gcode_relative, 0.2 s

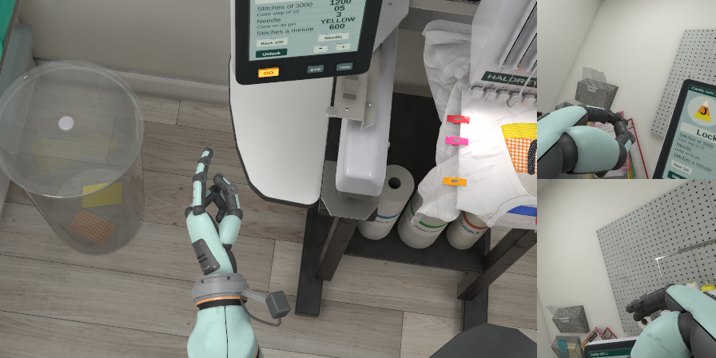R 321 -158 1523, 68 65 -34, 73 -61 30, 81, tips 13 -10 103, 18 89 104, 3 90 105. L 455 83 1215, 40 -89 -19, -88 -31 -37, 0, tips 28 -65 80, 24 -93 102, 5 -34 54. Camera 163 332 2210, 26 -26 -93, -61 -79 6

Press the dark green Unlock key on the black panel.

T2 G91 G1 X12.4 Y-40.9 Z-23.2 A2.6 B1.2 C0.0 S0.0
